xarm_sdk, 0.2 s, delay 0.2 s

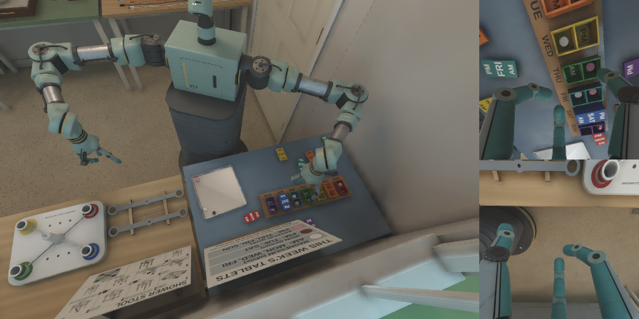R 443 -365 99, 0 0 -100, 1 -100 0, 62, tips 0 -85 146, 13 8 147, -14 8 147. L 330 515 72, 0 0 -100, 74 67 0, 59, tips 0 72 146, 18 -10 133, -18 -10 133. Base. Camera 759 252 959, -47 -4 -88, -22 97 7
right.set_servo_cartesian([443.0, -365.2, 99.4, -179.9, 0.2, 0.6])
right.set_gripper_position(370)
right.move_thumb(0.0, -85.3, 146.4)
right.move_index(13.5, 7.9, 146.8)
right.move_middle(-13.7, 8.1, 146.6)
left.set_servo_cartesian([329.7, 515.2, 71.8, -180.0, 0.2, 131.9])
left.set_gripper_position(355)
left.move_thumb(0.0, 72.4, 146.5)
left.move_index(17.6, -10.0, 132.9)
left.move_middle(-17.8, -9.9, 132.8)
base.move(0.0, 0.0, 0.0)

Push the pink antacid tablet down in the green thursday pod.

right.set_gripper_position(365)
right.move_thumb(0.0, -84.6, 146.4)
right.move_index(13.3, 7.7, 146.7)
right.move_middle(-13.7, 8.0, 146.6)
left.set_servo_cartesian([328.5, 513.0, 62.1, -180.0, 0.1, 131.9])
left.set_gripper_position(354)
left.move_index(17.8, -10.2, 133.0)
left.move_middle(-17.7, -10.0, 132.9)
base.move(0.1, 0.0, 0.0)
